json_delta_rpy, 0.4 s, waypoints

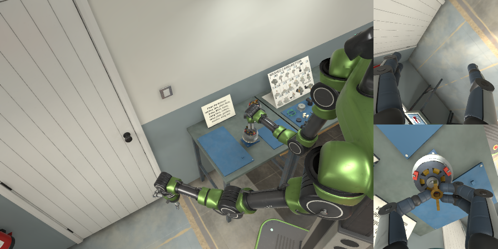R 447 -493 967, -1 2 -100, -35 94 2, 13, tips 0 -16 129, 12 15 131, -12 15 130. L 727 221 1018, 48 0 -88, -88 0 -48, 126, tips 0 75 145, 12 -74 147, -12 -74 147. Base. Camera 211 614 2184, 40 -58 -71, -89 -43 -15

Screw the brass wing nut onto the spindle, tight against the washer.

{"right": {"position": {"x": -3.8, "y": -10.7, "z": -16.0}, "rotation": {"roll": 0.3, "pitch": -0.1, "yaw": 0.0}, "grip": 0.00, "thumb": {"thumb_x": 0.0, "thumb_y": 3.3, "thumb_z": -1.3}, "index": {"index_x": 0.0, "index_y": -4.2, "index_z": -1.8}, "middle": {"middle_x": 0.0, "middle_y": -2.3, "middle_z": -1.1}}, "left": {"position": {"x": 0.0, "y": -0.5, "z": 0.3}, "rotation": {"roll": 0.0, "pitch": -0.1, "yaw": 0.0}}, "base": {"forward": -0.3, "left": -0.3, "turn_left": 0.0}}
